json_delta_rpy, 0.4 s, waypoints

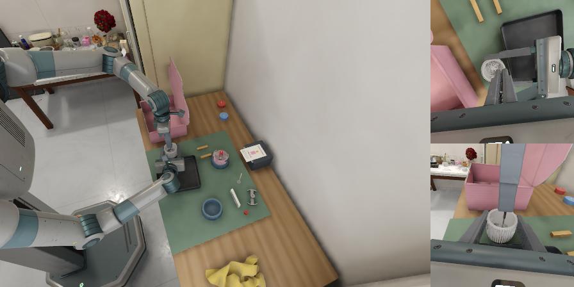R 579 125 51, 23 91 -34, 97 -25 0, 65. L 573 103 111, 3 -13 -99, -25 -96 12, 3. Base. Camera 488 -554 989, 27 54 -80, 92 -38 6

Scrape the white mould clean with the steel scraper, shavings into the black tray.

{"right": {"position": {"x": -2.5, "y": 3.7, "z": -5.6}, "rotation": {"roll": -0.7, "pitch": 0.1, "yaw": 0.6}, "grip": 0.43}, "left": {"position": {"x": -2.3, "y": -4.1, "z": -2.4}, "rotation": {"roll": -1.4, "pitch": 0.6, "yaw": -5.5}, "grip": 0.00}, "base": {"forward": -0.1, "left": -0.1, "turn_left": 0.0}}
